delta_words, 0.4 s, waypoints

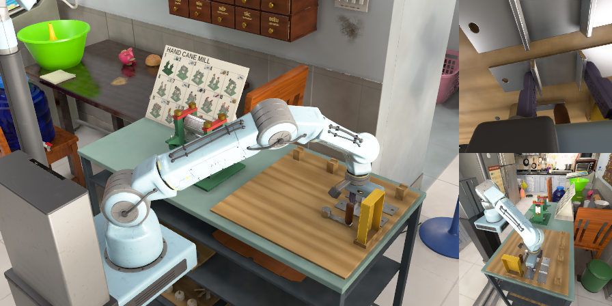R 341 929 1226, 0 100 0, 76 0 -65, 52. Base. Camera 955, -1 52 86, 100 3 0

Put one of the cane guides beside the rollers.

R up 13 close 10 B500500500
